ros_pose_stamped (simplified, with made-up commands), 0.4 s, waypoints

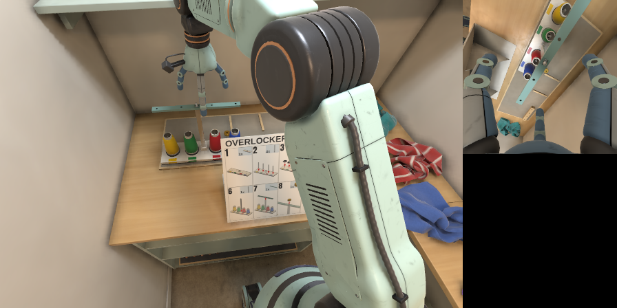R 564 221 305, -1 3 -100, 100 -3 -1, 142, tips 0 -81 147, 70 40 147, -70 40 147. Base. Camera 41 201 707, 58 -7 -81, -12 -99 0
pose: {position: {x: 0.5643, y: 0.2214, z: 0.3050}, orientation: {x: -0.717, y: -0.697, z: -0.005, w: 0.013}}
gripper: {position: 0.1421}
thumb: {thumb_x: 0.0000, thumb_y: -0.0811, thumb_z: 0.1469}
index: {index_x: 0.0698, index_y: 0.0403, index_z: 0.1466}
middle: {middle_x: -0.0699, middle_y: 0.0402, middle_z: 0.1467}
base: {forward: 0.0000, left: 0.0000, turn_left: 0.000}

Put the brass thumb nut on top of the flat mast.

pose: {position: {x: 0.5267, y: 0.2173, z: 0.3225}, orientation: {x: -0.738, y: -0.675, z: -0.005, w: 0.013}}
gripper: {position: 0.1096}
thumb: {thumb_x: 0.0000, thumb_y: -0.0650, thumb_z: 0.1471}
index: {index_x: 0.0514, index_y: 0.0295, index_z: 0.1469}
middle: {middle_x: -0.0512, middle_y: 0.0295, middle_z: 0.1469}
base: {forward: -0.0001, left: 0.0001, turn_left: 0.000}
